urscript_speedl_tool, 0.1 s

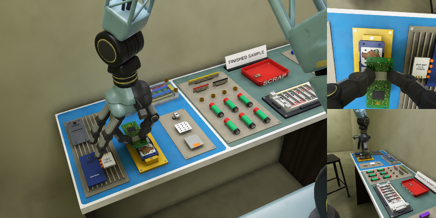R -120 595 644, 0 100 0, -92 0 -40, 19, tips 0 -22 176, 30 111 168, 0 20 178, -30 110 168. Base. Camera 670, -4 62 78, 100 7 0

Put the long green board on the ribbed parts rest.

speedl(in_tool([-0.161, 0.141, 0.000, 0.00, 0.00, 0.00]), a=5)
rq_move(247)
set_thumb([0.000, 0.000, 0.000])
set_index([0.000, 0.000, 0.000])
set_middle([0.000, 0.000, 0.000])
set_ring([0.000, 0.000, 0.000])
set_base([0.000, 0.000, 0.00])
